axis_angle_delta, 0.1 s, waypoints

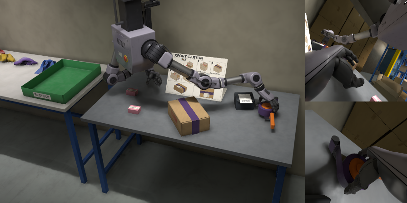R 620 -583 841, -5 2 -100, 57 -82 -5, 96, tips 16 -5 125, 27 112 120, 5 112 123, -16 107 121, -40 104 101. L 112 15 919, -74 -64 -19, -53 73 -43, 51, tips 15 -14 124, 23 -79 125, 5 -80 125, -14 -80 122, -35 -80 109. Base. Camera -807 -1795 2043, 38 75 -54, 87 -49 -7

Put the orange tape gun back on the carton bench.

right position: 0.2 -0.1 -1.4; rotation: -0.33 -0.73 -0.61 1.3; gripper: 8.7; thumb: -0.1 2.9 0.2; index: 0.7 -0.9 0.3; middle: -0.2 -1.6 0.2; ring: -0.1 -0.8 0.2; little: 0.0 0.0 0.0
left position: 0.0 0.0 0.0; gripper: 5.1; index: 0.0 0.0 0.0; middle: 0.0 0.0 0.0; ring: 0.0 0.0 0.0; little: 0.0 0.0 0.0
base: 0.0 0.0 0.0
